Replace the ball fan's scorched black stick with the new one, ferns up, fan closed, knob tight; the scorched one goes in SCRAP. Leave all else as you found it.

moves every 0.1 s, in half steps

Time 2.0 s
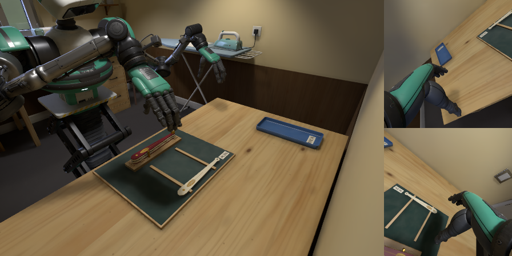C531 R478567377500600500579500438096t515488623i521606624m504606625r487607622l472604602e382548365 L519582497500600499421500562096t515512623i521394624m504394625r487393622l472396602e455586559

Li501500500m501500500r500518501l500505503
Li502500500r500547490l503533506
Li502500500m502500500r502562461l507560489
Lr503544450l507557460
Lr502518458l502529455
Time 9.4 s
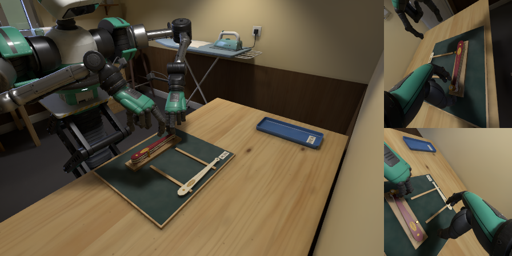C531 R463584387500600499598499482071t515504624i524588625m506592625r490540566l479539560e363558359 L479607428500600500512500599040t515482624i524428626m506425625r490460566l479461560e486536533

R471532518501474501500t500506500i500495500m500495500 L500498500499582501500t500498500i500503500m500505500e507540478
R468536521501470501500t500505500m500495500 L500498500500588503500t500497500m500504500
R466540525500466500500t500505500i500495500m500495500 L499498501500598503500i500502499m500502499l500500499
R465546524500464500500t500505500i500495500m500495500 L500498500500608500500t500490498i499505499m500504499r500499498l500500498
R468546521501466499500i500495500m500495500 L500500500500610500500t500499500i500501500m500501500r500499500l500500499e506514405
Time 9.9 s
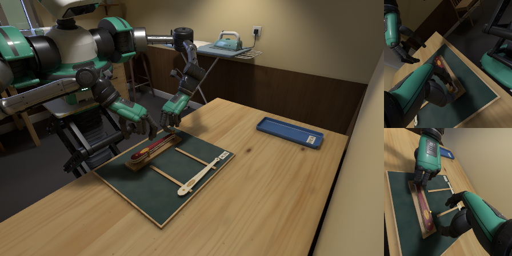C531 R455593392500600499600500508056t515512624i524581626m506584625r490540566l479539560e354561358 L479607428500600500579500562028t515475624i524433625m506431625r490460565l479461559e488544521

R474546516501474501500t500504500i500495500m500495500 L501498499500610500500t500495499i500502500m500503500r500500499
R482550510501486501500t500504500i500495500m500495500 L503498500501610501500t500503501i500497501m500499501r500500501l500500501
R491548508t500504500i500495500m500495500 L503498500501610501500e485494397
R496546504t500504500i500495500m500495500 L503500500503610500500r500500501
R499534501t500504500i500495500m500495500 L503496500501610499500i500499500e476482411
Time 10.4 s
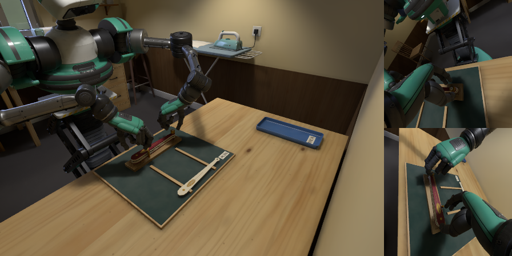C531 R452605395500600500598500521042t515518624i524574626m506576625r490540566l479539560e350565359 L479607427499600499596501473028t515474624i523431626m506431626r490460566l478461560e486545497

R499518499t500504500i500495500m500495500 L503498500501610499500
Rt500504500i500494500m500495500 L504498502500608497500e478484439
Rt500504500i500494500m500495500 L504500502502608496500e479476449
Rt500504500i500494500m500495500 L503498500503588497500
Rt500504500i500494500m500495500 L503498500503548497500
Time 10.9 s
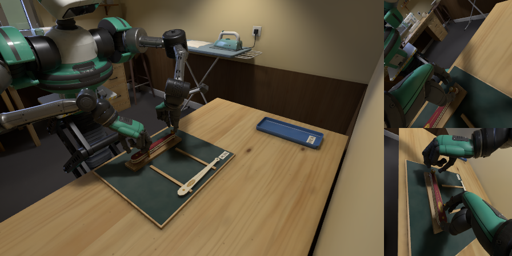C531 R451608395500600500598500520028t515523624i524565626m506568625r490540566l479539560e349566359 L479606428499600500539500408029t515475625i523431626m506431626r490460566l478461560e481541483

Rt500504500i500494500m500495500
Rt500504500i500494500m500495500 L501500501
Rt500504500i500494500m501495500
Rt500505500i500494500m501495500
Rt500505500i500494500m500495500
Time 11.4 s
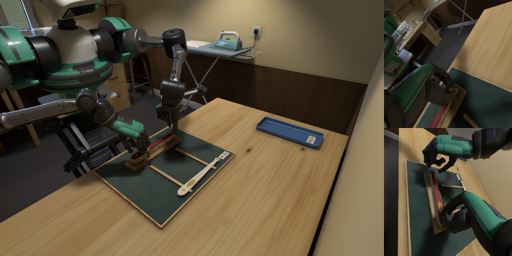C531 R451608395500600500598500520014t516529624i524556626m507561625r490540566l479539560e349566359 L479607428500600500534500406029t515475625i523431626m506431626r490460566l478461560e481541482

Rt499505500i500495500m500495500
Rt499505500m500495500
Rt500505500m500495500
Rt500505500m500494500
Rt500505500
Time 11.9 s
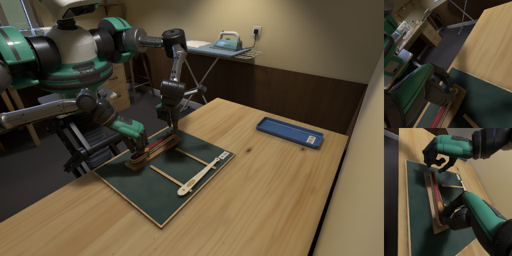C531 R451608395500600500598500520000t515537624i524551626m506553626r490540566l479539560e349566359 L479607428500600500534500406029t515475625i523431626m506431626r490460566l478461560e481541482

Rt500505500
Rt500503499i500499499 Li500501500
R501504501t500505499i499497499m500498499r500500499l500500499 L499504499
R503512503t501508497i499496498m499496497r500500497l500500498 L497512497t500498500i500502500m500501500
R503514503t500504498i499498499m499498498l501500497 L496516496t500499500e496502493
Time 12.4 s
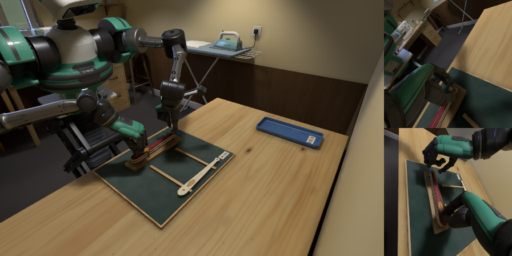C531 R452609395500600500598500520000t515541624i524550625m506550625r490540565l479539559e349566359 L479608427500600500534500406028t515475625i523432626m506431626r490460566l478461560e480541482

R500512503t500503499r500500497 L496516496
R499508501r500500497l500501498 L497510497
R499508501r500501498
Rt501505498m500498499l500501499
Rt501509497i499496498m500496498r500501498l500501499
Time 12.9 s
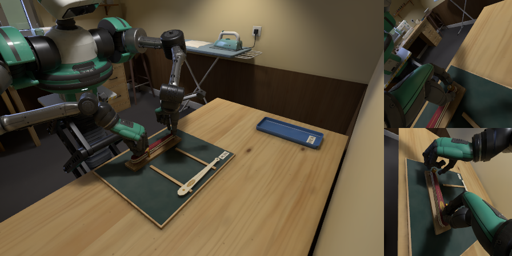C531 R452610395500600500598500520000t515541624i523550625m506550625r490541561l479540556e349567359 L479610427500600500534500406026t515474624i523433626m506432626r490460566l478461560e480542481

Rt502511496i499495498m500495498r500501497l500501498
hold
Rr500501497l500501498
Rt501509497l500501498 Lt500495500i500506500m500506500
Rr500501498
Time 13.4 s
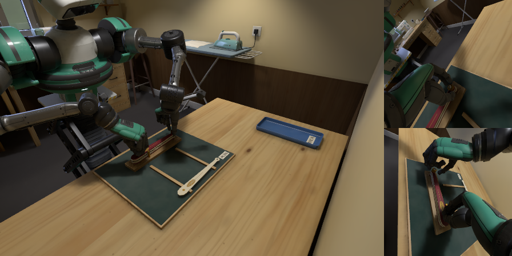C531 R452610395500600500598500520000t515542624i524549625m506550625r490542557l478542552e349567359 L479610427500600500534500406021t515472625i523436626m506435626r490460566l478461560e480542481

Rl500500498 Lt500495500i500506500m500506500
Rr499501499 Lt500495500i500504500m500505500
Lt500498499i500502499m500502499
Lt501490497i499506498m500505498r500500498l501500499
L501500499499482501500t501488496i499507497m500506497r500500497l501500497
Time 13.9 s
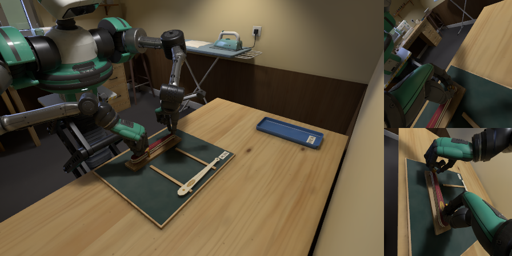C531 R452610395500600500598500520000t515542624i524549625m506550625r490543556l478542551e349567359 L479610427500600500534500406010t516466624i523441625m506441625r490460565l479461559e480542481

L501500499497442500500t501487496i499507498
L500500500499406499500t501486495i499508497m500507497r500500497l501500497e515510532
L500500500499390499500t502485495i499509497r500500497l501499497
L500500500499388499500t504490497i499506498m500506497
L499500501497388500500t506490497m499507497r500500497l500500498e528508582
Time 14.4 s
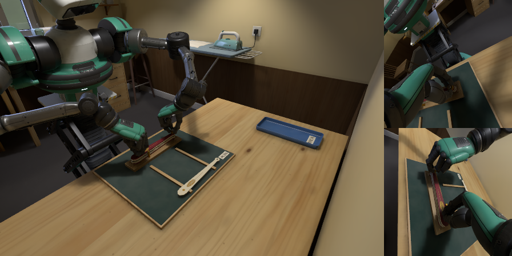C531 R452610395500600500598500520000t515542624i524549625m506550625r490543556l478542551e349567359 L479610427501600500592499461008t511465623i524444624m507440625r490460561l479460554e484544490

L500500500497388500500t507489497m499508497l500500498
L500500500500386500500t508487496i498505499r500499497l500500498e520494600
L499500501500386500500
L500500503499388499500t503487496i498508497m500504498l500499499
L498500504499388499500t502489497m500502499r499499499l500499499e500482602
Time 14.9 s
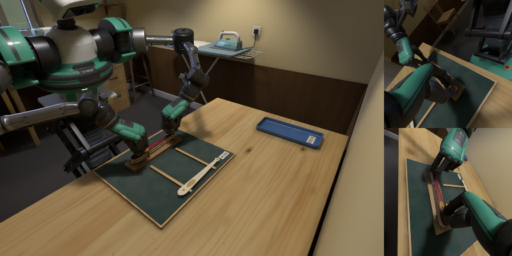C531 R452610395500600500598500520000t515542624i524549625m506550625r490543556l478542551e349567359 L480609427500600501584499553008t516465624i524442625m506443624r490459557l479460552e488544514

L498500504499388499500t501490497i498506498
L499500501499394499500r500499499l500499499e491464573
L499500501499408499500t502491497r500499499e489452548
L499500501499422499500m500502499
L499500501500428497500i499506498r500499499
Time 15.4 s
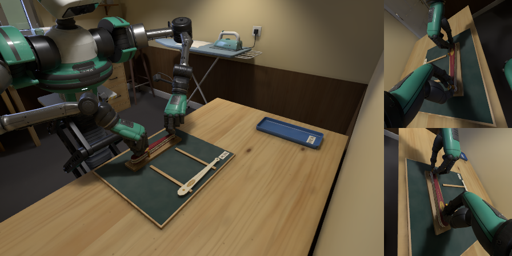C531 R452610395500600500598500520000t515542624i524549625m506550625r490543556l478542551e349567359 L480609427500600500520500598009t515466624i523441626m506442625r490458556l478459551e486534530

L499502501501428499500e497494511
L499500501499426499500e499524517
L500500500500422497500e504550513
L500498500500410497500t503490497i499507498m500504498
L501500499500398497500m500505498
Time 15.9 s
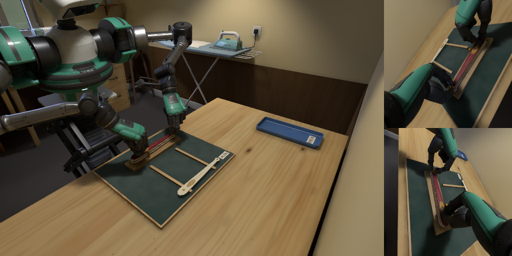C531 R452610395500600500598500520000t515542624i524549625m506549625r490543556l478542551e349567359 L479609428499600500461499592009t515465624i524441626m506441625r490457556l478459551e486539532

L501498499499390496500t503490497
L501498499502388496500i498508497
L501498499502386496500m500503499e507508391
L501498499502386496500e499502382
L501498499502386496500e491506389
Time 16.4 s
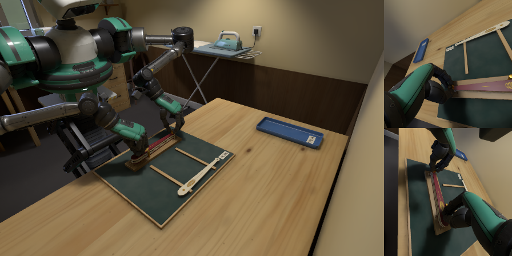C531 R452610395500600500598500520000t515542624i524549625m506550625r490543556l478542551e349567359 L479610427499600499401500513009t516465624i524441625m506442625r490457556l478459551e488542511

L501498499503386497500t502491498i499507498e483502392
L503500500503386497500e477476400
L503500500503388497500t502491497m500502499e469448404
L503498500501388499500t502491497i498505498e465438416
L503498500501396499500t502494499i499503499m500501500e464446430
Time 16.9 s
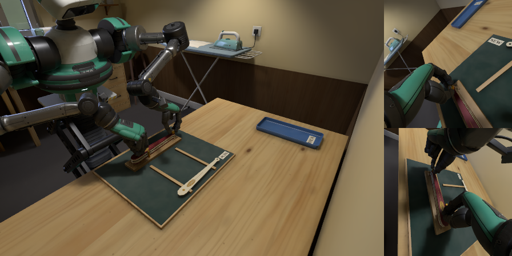C531 R452610395500600500598500520000t515543624i524549625m506550625r490543556l478542551e349567359 L478610427500600499433499426009t515466624i524442625m506442625r490457556l478459551e482535487

L503498500501432499500t500498500i500501500m500501500
Lt500501500i501500500m500499500
Li500499500
Lt501501500i500498500m500498500
Lt501502500i500497500m500497500
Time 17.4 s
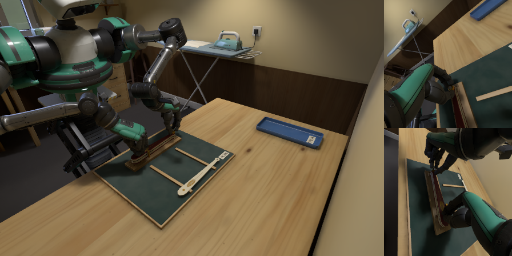C531 R452610395500600500598500520000t515543624i524549625m506550625r490543556l478542551e349567359 L479610427500600500449500414013t515469624i524441626m506441625r490457556l478459551e479532482

L500500500t501505500i500493500m500494500r500501502l500501501
Lr500501504l500501503
Lt500502500m500496500
Lr500501506l501501506
L500498500t500502500i499498500m500497500l500500504e497492497
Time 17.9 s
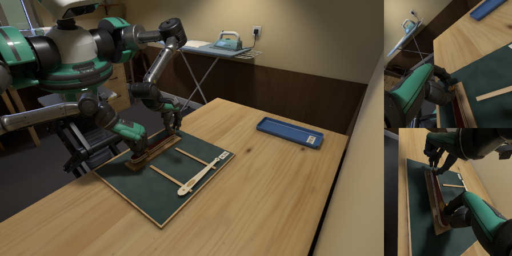C531 R452610395500600500598500520000t515543624i524549625m506550625r490543556l478542551e349567359 L479610427500600500449500414024t516473624i524434626m506435625r490459562l478460556e480532482

L500494500i499497500m500496500r500500503l500500503e496484498
L500490500r500500502l500500502e494480497
L500490500r500500502
L500496500
Lr500501501
Lr500501501l501501501
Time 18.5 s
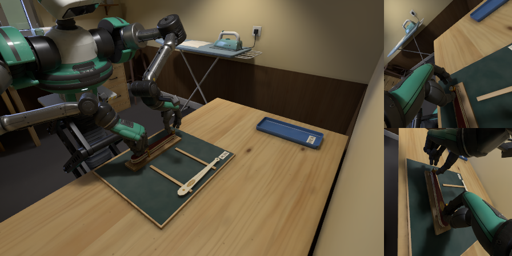C531 R452610395500600500598500520000t515543624i524549625m506550625r490543556l478542551e349567359 L478608427500600500449500414029t515475624i523431626m506431625r490460566l478461559e479529481

hold
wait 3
R499500499 L500500500500542500500
R499494499 L499500499501584501500
L497500500501610501500e512462546
R500494503 L497500503500612503500
